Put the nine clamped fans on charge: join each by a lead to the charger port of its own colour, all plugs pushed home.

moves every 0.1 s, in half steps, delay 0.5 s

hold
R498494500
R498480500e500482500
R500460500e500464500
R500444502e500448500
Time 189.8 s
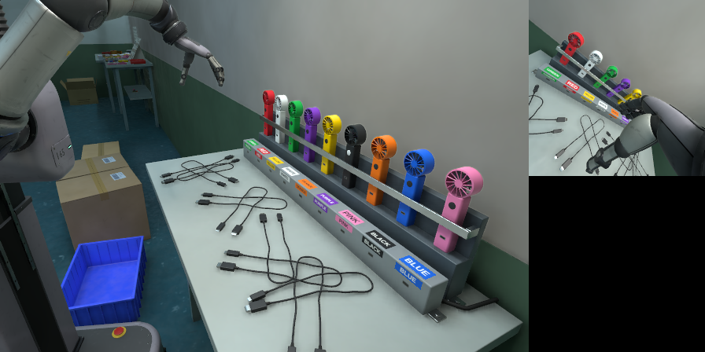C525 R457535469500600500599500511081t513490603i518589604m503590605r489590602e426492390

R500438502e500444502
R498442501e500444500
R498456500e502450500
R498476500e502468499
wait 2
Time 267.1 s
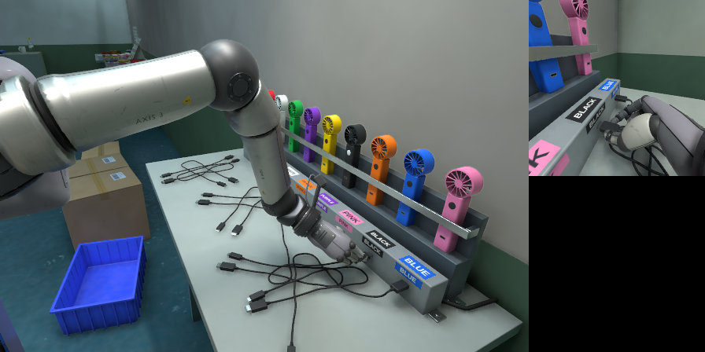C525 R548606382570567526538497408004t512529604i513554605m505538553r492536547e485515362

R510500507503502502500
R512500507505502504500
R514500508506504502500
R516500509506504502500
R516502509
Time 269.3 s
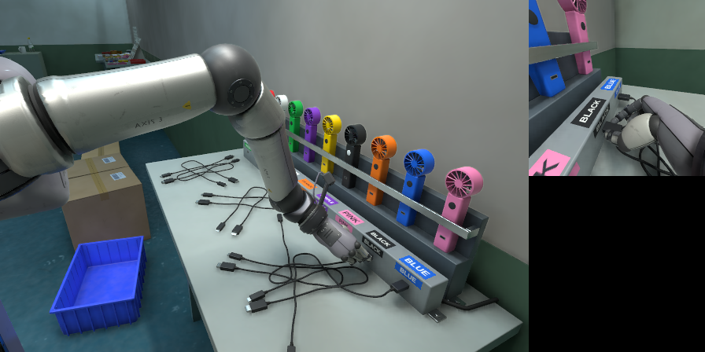C525 R551606383569567527534503406003t511530603i513554605m505538553r492536547e487517361

R517500510
hold
R517500510
R511500508
R505500504t508519492i503479492
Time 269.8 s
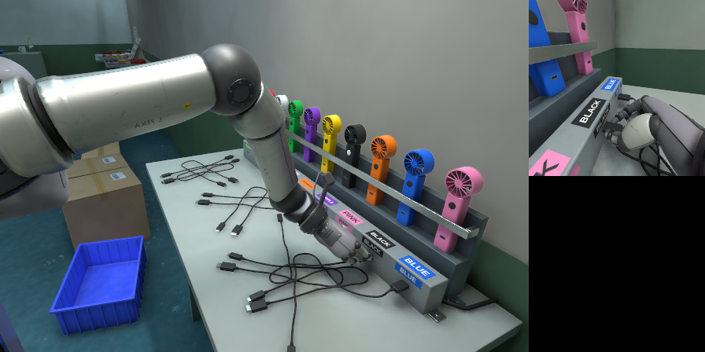C525 R551606383569567527535503406003t511530603i513554605m505538553r492536547e487517361

R497498500t503507498i501492498
R494498498t500499500i501501500
R494498498t500498500i501502500
R494498498t500497500i501502500
R494496498t500496500i500503500
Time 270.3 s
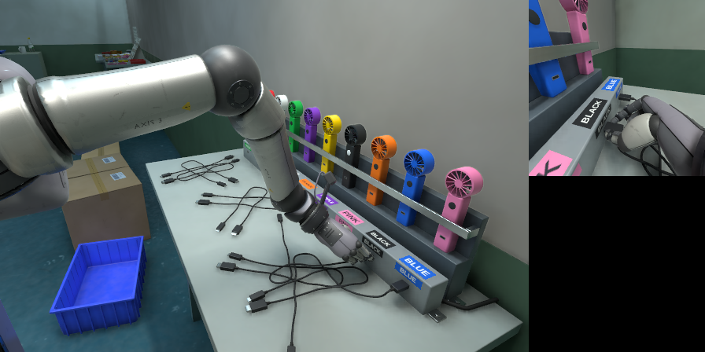C525 R551606383569567527535503406003t511530603i513555605m505538553r492536547e487517361

R491492496t501490501i500506500m500499504r500499504
R480482493i499504500m500500505r500498505
R471472488500502500500t501503501i499495500m500499509r500498508
R466466489500512500500t501505500i500488500
R462466487500526500500i500491500
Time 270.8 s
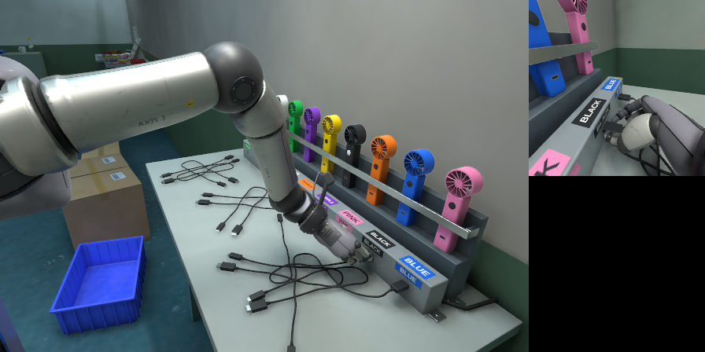C525 R550605383569567528535503406008t511527603i513558606m505538553r492536547e486516361

R456464482497546500500t500504500i500493500
R448462476497560500500t501508498i501493497
R443466467497570500500t500501500i500498499
R443476459499574502500t500501500
R445488453499574502500t499498501
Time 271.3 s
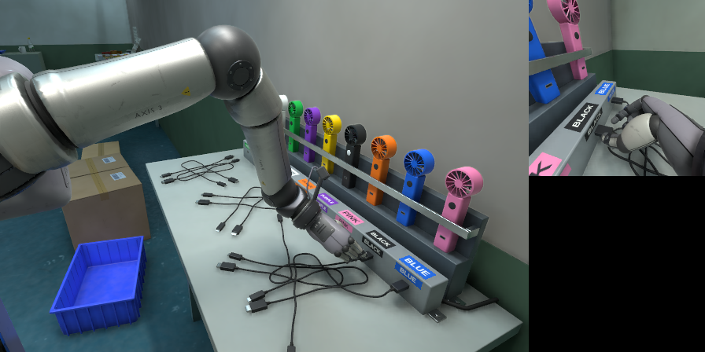C525 R545601380571567524529503404007t513525604i513553606m505536562r492534555e485510360

R449496449499574502500i500501501
R453502447499574502500
R455502446500574500500
R455504446500574500500
R457504445500574500500
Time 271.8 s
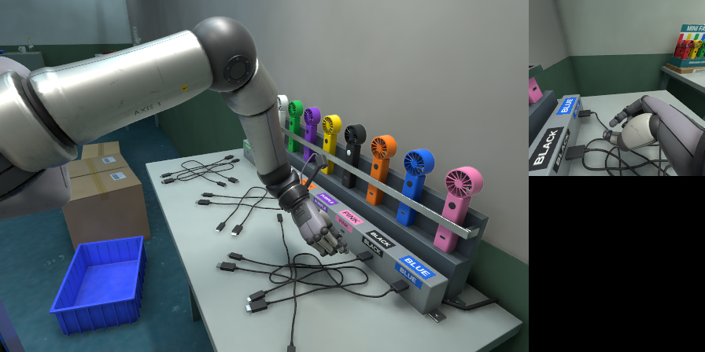C525 R535595372573567488482502402002t513529604i513549605m505536562r492534555e485509361

R457504445499574502500e518522473
R458504443499574502500
R458504443499574502500
R458508443499574502500
R458514443499574502500
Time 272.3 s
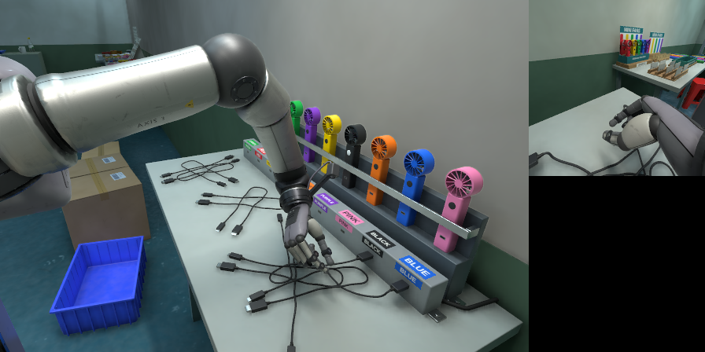C525 R525596359556568452434502425002t512528605i513550605m505536562r492534555e488514357

R458522443499572502500
R463528449500566500500
R469532459500556500500
R477530470500542500500
R483524480500530500500
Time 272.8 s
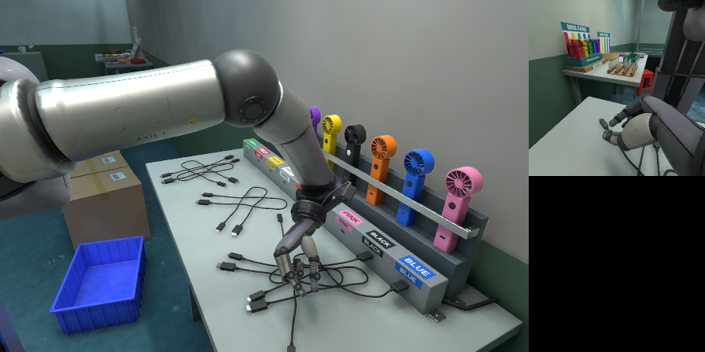C525 R515597347522568430405500470002t512528605i513550605m505536562r492534555e492518348

R488514489500518500500
hold
hold
hold
R500508497500500490500
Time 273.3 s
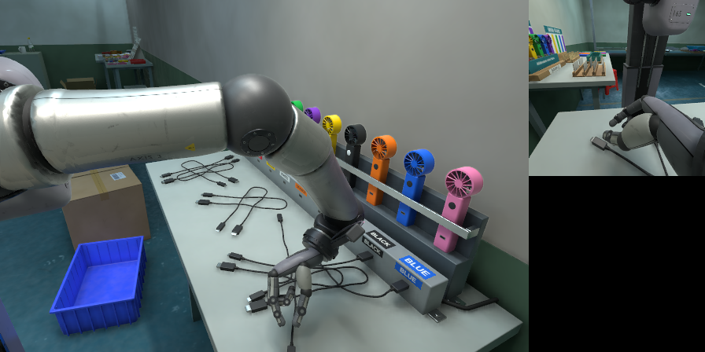C525 R508604338494568427400500508002t512528605i513550605m505536562r492534555e495524338

R502516494500500480500
R503526492499500472500
R503528492497500470500
R501528496497502478500
R500526497498500486500
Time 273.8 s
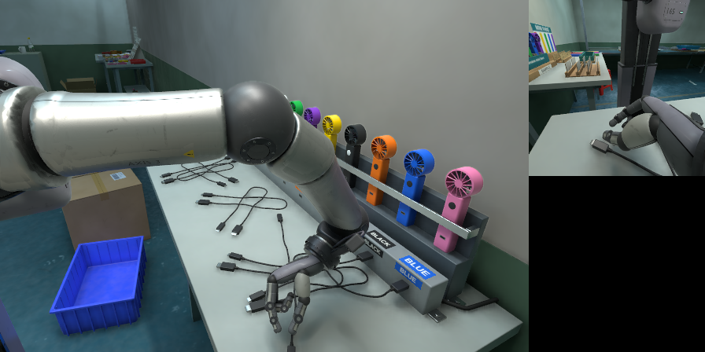C525 R507605337492568427401501512002t512528605i513550605m505536562r492534555e495524337

R497522500
R497516500500500497500
R499508502500500500500
R500504500500500503500
R503502500501500506500
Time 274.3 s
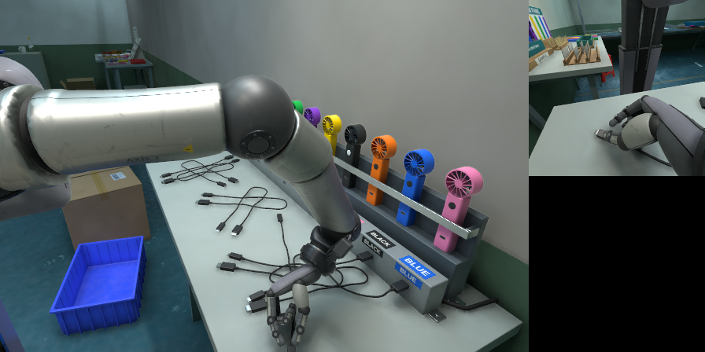C525 R509611336503567426402518512002t512528605i513550605m505536562r492534555e495523336

R506502499502500507500
R506502499503500510500
R507500498502500514500
R508500499501500518500
R510502497503500522500t497500500
